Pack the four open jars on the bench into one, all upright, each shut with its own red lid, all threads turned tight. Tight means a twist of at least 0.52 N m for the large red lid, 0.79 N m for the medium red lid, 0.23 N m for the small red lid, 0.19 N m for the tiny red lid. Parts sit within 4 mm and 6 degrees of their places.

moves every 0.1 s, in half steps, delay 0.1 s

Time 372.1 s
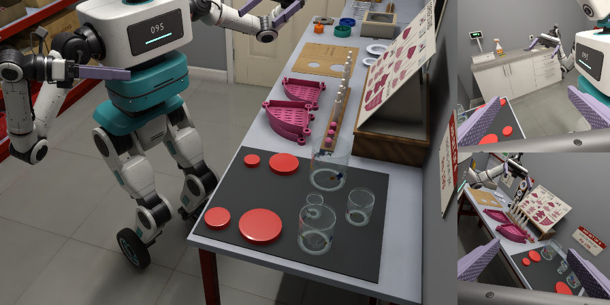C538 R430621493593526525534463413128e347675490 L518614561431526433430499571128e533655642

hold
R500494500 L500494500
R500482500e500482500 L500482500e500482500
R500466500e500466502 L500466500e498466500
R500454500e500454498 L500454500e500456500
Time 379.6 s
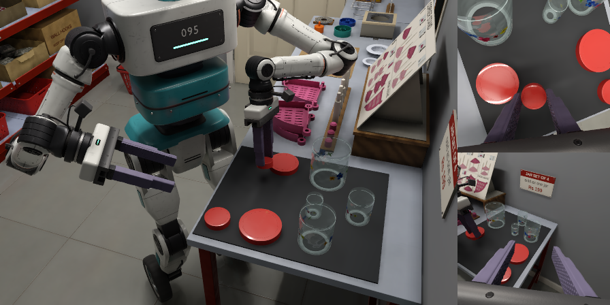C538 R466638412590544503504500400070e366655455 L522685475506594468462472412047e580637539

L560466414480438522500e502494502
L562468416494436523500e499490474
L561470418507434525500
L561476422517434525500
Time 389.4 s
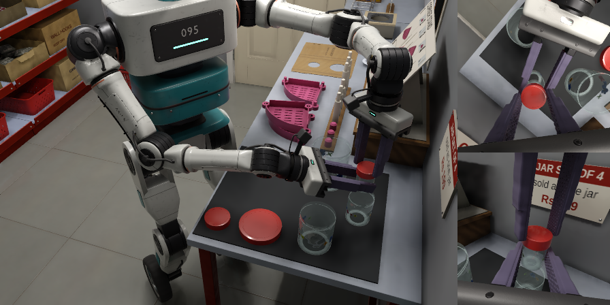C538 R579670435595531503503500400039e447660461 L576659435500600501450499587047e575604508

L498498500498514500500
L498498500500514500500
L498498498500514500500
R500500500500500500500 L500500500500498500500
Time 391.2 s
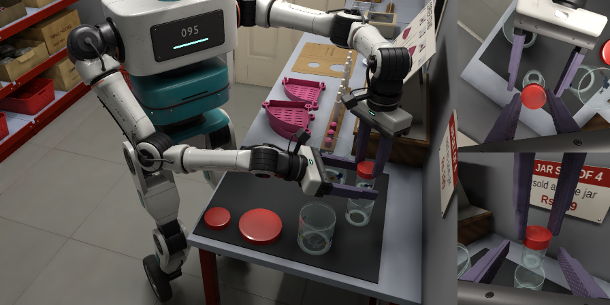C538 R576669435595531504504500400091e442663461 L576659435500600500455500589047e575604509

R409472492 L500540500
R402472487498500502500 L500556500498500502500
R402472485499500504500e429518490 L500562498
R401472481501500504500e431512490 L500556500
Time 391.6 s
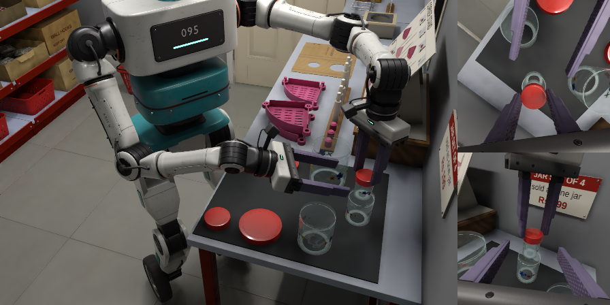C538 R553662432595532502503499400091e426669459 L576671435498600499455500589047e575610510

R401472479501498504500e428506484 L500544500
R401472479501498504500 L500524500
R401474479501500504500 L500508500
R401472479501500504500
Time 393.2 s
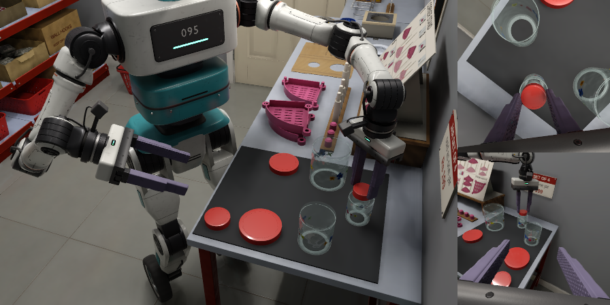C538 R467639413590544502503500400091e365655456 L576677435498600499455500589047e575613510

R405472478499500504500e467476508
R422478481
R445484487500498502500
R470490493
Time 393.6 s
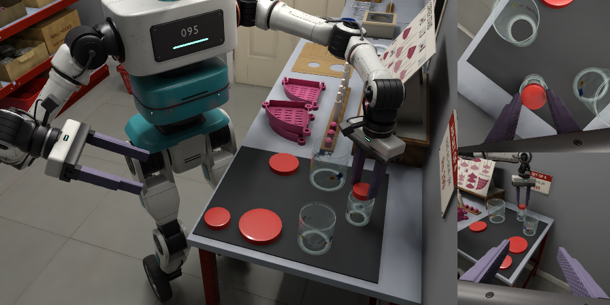C538 R448634409589546502503499400091e359651458 L576677435498600499455500589047e575612510

R491496495
hold
hold
L498502498
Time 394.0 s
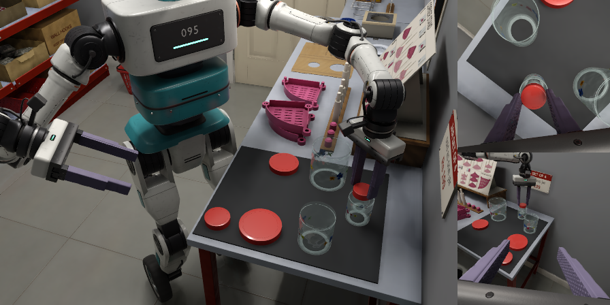C538 R446633408589546503503499400091e359650457 L576677435499600499455500589047e575612510

L498506498
L500514500
L500520502
L500516500
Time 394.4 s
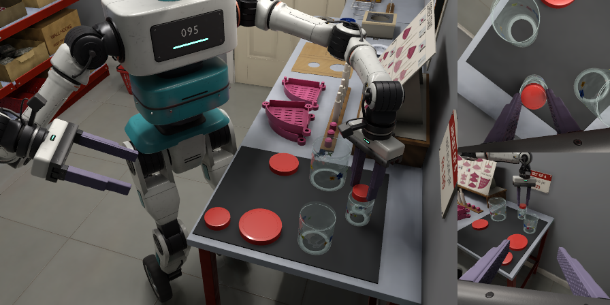C538 R446633408589546503503499400091e359650457 L576679435499600499455500589047e575614510

L500510500500500500512
hold
hold
hold
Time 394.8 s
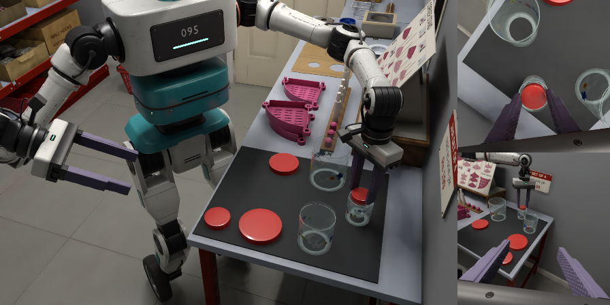C538 R446633408589546503503499400091e359650457 L576681435498600499455500589047e575614510

hold
hold
hold
hold
L482482499498486500532
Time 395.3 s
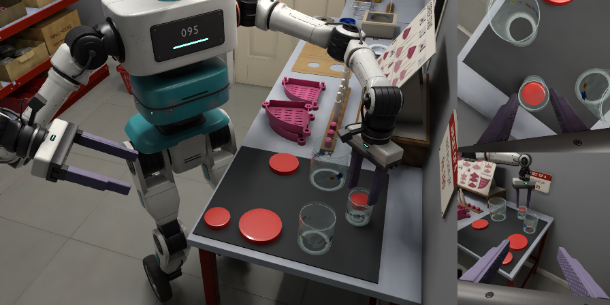C538 R446633408589546503503499400091e359650457 L576681435498600499455500589059e575614510

L459466497492470499500
L430466494479456498500
L408476494467448498500
L397486492455444500500
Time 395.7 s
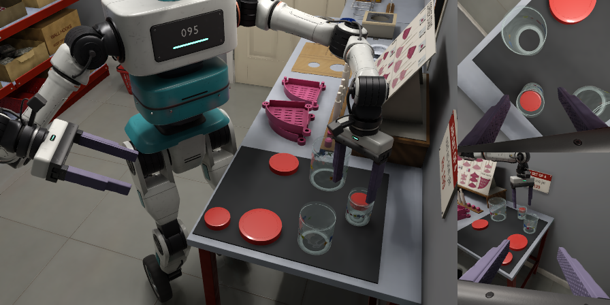C538 R446633408589546503503499400091e359650457 L564675434502599487434511574091e579615517

L395492490452446504500
L391496495464448513500
L390500499477446520500
L390508499488446522500
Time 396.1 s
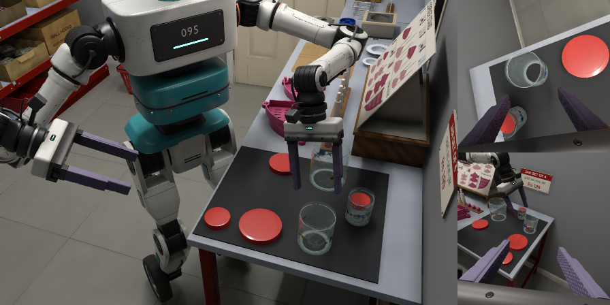C538 R446633408589546503503499400091e359650457 L538673432509591459407523530091e578622518

L391514501496448523500
L391518505505448526500
L392522509513448526500
L395528513529446525500
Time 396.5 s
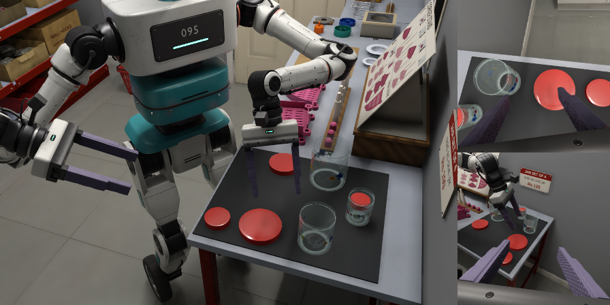C538 R446633408589546503503499400091e359650457 L514677433508593465401505491091e564630504

L395532515541446525500
L397538516542446521500e406506438
L405542515535448514500e414502452
L426536509520458509500
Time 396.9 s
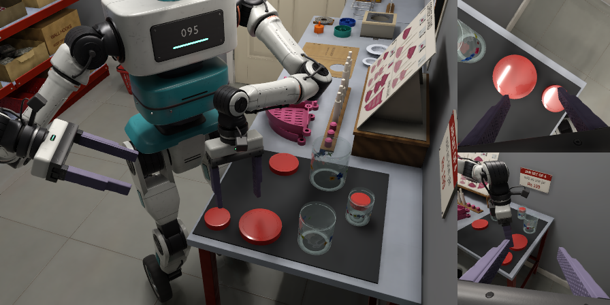C538 R446633408588547503503499400091e359650457 L494684436502600493410499456091e543632490

L450530505509470505500
L476516500502484502500
hold
hold
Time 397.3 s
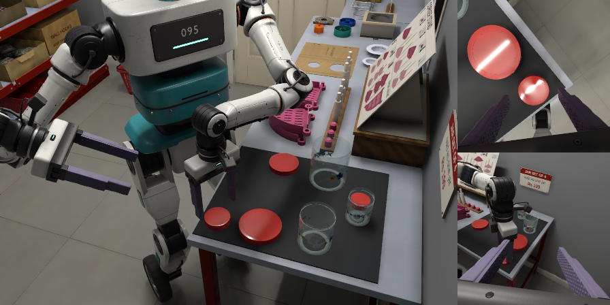C538 R446633408589546503503499400091e359650457 L484689436500600501421500439091e537634488

L502500500
hold
hold
L500522500
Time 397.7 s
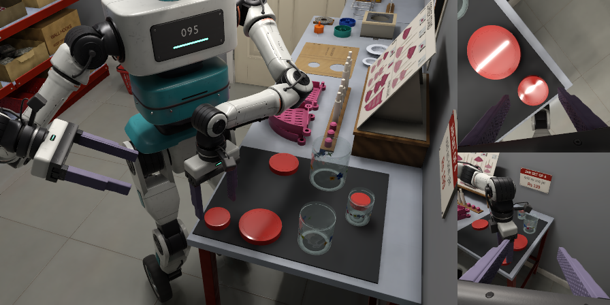C538 R446633408589546503503499400091e359650457 L485689436500600500421500439091e537634488

L500544502
L502546502
L500536500500500500460
L500520500500500500460
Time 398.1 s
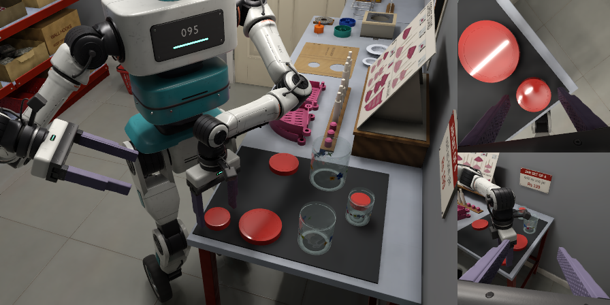C538 R446633408589546503503499400091e359650457 L485698436500600500421500439091e537638490

L500508500498500500460
hold
L500500500500500500460
L500498500500500500490
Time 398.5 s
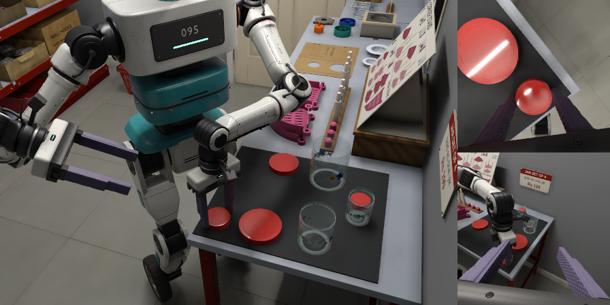C538 R446633408589546503503499400091e359650457 L485699437500600500421499439067e537638490

L502496500500498500490
L518478499496484499490
L538458497490468500500
L564448493480454502500
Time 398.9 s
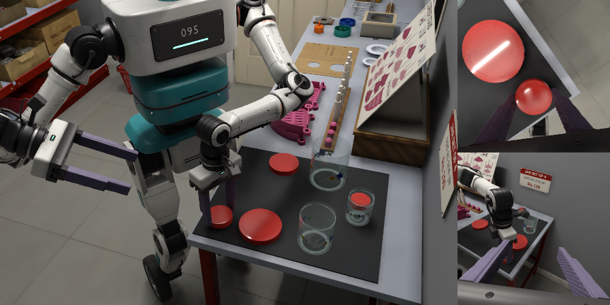C538 R446633408589546503503499400091e359650457 L489694436500600495429497430067e541638492

L585444489468442506500
L595446487459438511500
L599448486458440514500
L602452490468440516500
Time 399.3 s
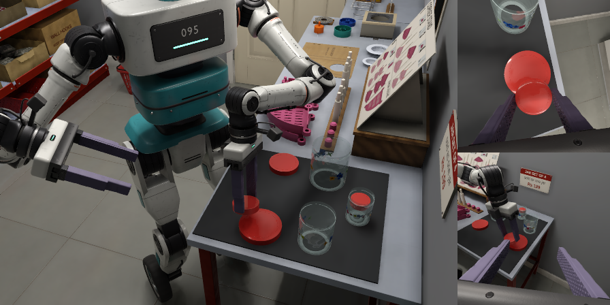C538 R446633408589546503503499400091e359650457 L509682434501594467468469411067e560640506

L602456492479442520500
L603462494488442522500
L605464498494442521500
L608468499500442520500
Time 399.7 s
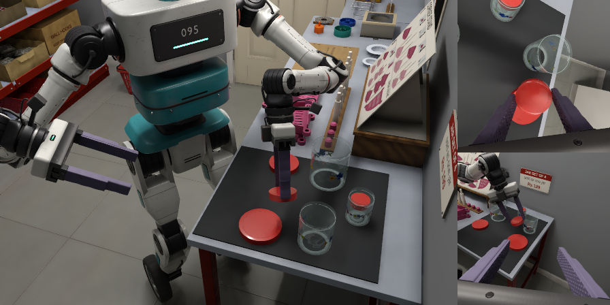C538 R446633408589546503503499400091e359650457 L532673433504590457515457411067e569640519

L608474499506442521500
L608482503518440519500
L609486507527440515500
L609492505526440512500
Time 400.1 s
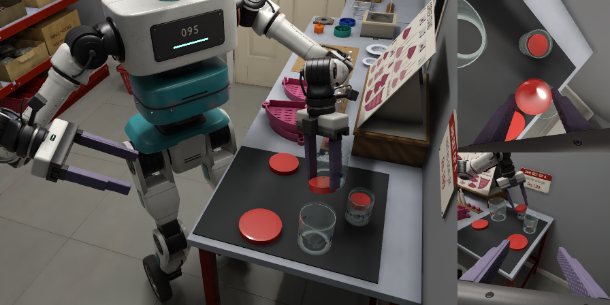C538 R446633408589546503503499400091e359650457 L560668434507596474564476427067e572636518

L602500504520442509500
L584508503509452506500
L557510502500468502500
L529508501498484500500
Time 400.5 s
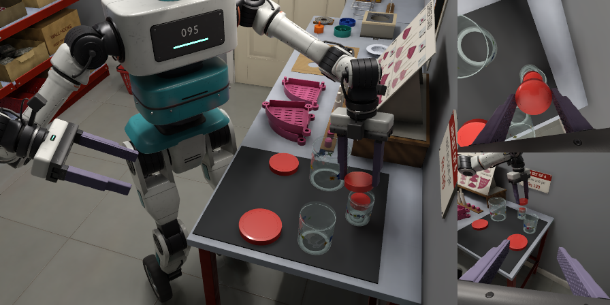C538 R446633408589546503503499400091e359650457 L576670435509598483585484450067e572632516

hold
L502500500500500498500
hold
L500502500
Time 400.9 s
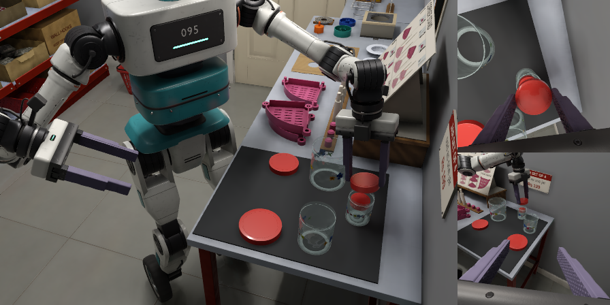C538 R446633408589546503503499400091e359650457 L576670435509598482585483451067e573632516

L498514502500500500500
L497528507
L497530507
L497528507
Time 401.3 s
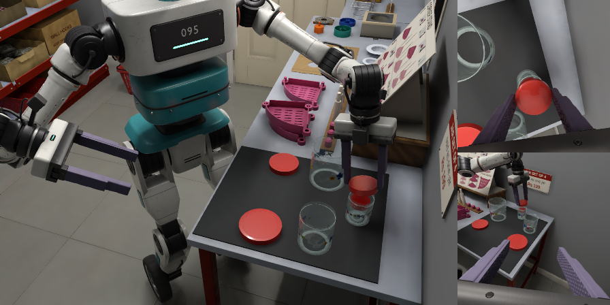C538 R446633408589546503503499400091e359650457 L576675436509598482585483451067e573634518

L497522505
L500514500
L501508496
L503504493
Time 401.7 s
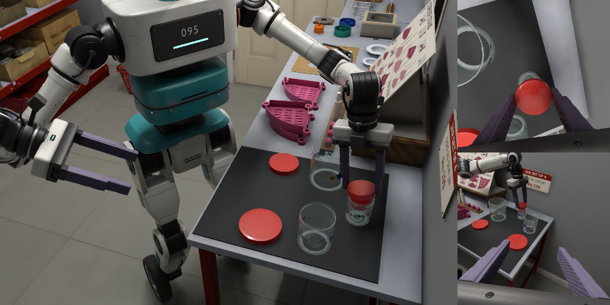C538 R446633408589546503503499400091e359650457 L576678436509598482585483451067e572636519

L503500493
L503500495502500502500
L501504496509500505500
L502506498514500508500
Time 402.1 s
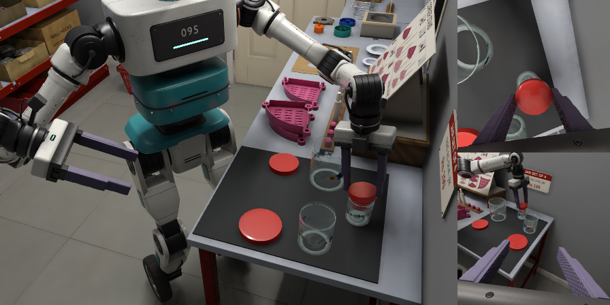C538 R446633408589546503503499400091e359650457 L576679435507599486586486450067e571634516

L502506498518500509500
L502508498518500509500
L500506500513500506500
L498502502509500503500
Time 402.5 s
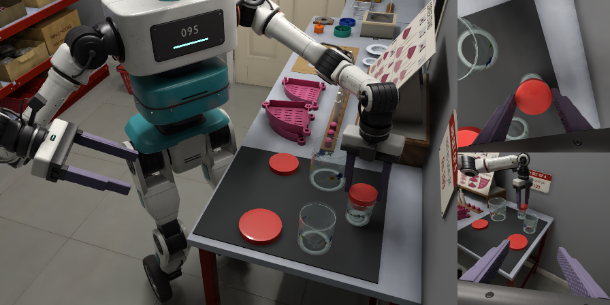C538 R446633408589546503503499400091e359650457 L576680434501600498586498449067e568630509

L498500502504500501500
hold
hold
L500500500500500500513
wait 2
